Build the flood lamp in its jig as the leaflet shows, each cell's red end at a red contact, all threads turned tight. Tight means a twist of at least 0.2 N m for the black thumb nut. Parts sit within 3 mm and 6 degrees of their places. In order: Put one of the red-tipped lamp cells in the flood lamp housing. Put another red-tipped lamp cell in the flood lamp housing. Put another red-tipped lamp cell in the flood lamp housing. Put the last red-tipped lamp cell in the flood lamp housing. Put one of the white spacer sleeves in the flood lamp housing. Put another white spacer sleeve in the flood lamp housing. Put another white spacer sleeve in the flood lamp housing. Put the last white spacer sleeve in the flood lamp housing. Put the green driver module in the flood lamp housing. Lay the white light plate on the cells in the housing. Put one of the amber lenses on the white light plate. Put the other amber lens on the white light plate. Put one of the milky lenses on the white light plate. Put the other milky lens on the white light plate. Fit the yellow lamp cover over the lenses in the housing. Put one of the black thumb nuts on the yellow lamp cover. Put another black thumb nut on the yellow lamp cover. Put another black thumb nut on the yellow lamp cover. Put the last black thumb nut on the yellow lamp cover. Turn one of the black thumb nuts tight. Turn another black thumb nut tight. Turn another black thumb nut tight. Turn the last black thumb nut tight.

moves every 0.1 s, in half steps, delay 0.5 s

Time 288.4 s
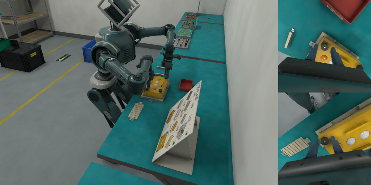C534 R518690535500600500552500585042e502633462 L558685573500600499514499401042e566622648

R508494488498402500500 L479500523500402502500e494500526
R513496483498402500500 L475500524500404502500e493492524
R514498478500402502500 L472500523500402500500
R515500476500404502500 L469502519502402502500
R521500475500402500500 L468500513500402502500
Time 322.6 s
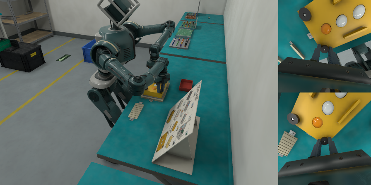C534 R542690527500600500585500552023e502636463 L535689581500600499413500451025e566615647

R500502502502564500500
R502500502502550500500
R502500502500522500500
hold
hold
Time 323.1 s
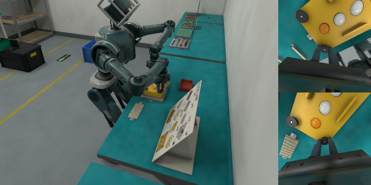C534 R541690527500600499589500547023e502637463 L535689581500600500411500455024e566615646

R502500500502538500500
R502502500502566500500
R502502500502552500500
hold
hold
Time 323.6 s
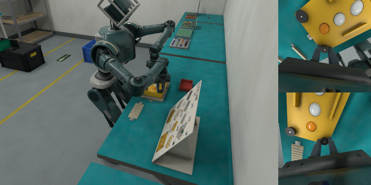C534 R541690528500600499598500522024e502638464 L535689581500600500411500455024e566615646

hold
R502500502500502500511 L500500500498500500512
hold
hold
hold
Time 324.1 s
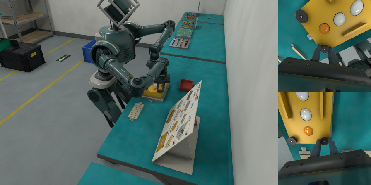C534 R541690527500600500600500491025e502639463 L535689581500600500411500455024e566615646

R500494500 L500494500
R500484500 L500484500
R500472498 L500472500500498500500
R497460497500496498500 L498462502500494500500
R489456486500486500500 L505458515502486500500
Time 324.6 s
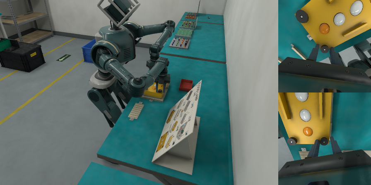C534 R542690528500600500600500490036e502639464 L535689581500600499411500455036e566615647

R475456471500474500500 L516456535502476500500
R458460450500466500500e448470459 L525462558500468500500
R442468433498462500500 L532472579500462500500
R433474421498462500500 L539478592500460500500
R430480417500464500500 L543480597500464500500
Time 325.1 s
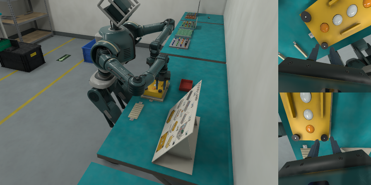C534 R541683527500600500600500492036e502636463 L535682582500600499412500452036e565612648

R428478416500466502500 L543478601502466500500
R428478416498468502500 L543480601502468500500
R435480422498470500500 L541482591502470500500
R444482433498472500500 L534484578502472500500
R456486449500478502500 L526488560502478500500
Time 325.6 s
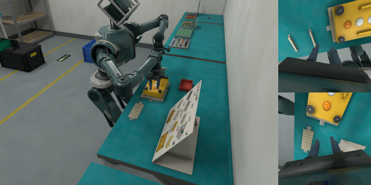C534 R528674511501600500597499524036e486630452 L543674600500600499432499427036e555609671

R471490463500484502500 L520492543502484500500
R483496477498490500500 L512496526502490500500
R491498486498494500500 L507498515500494500500
R494498493 L504498507
hold
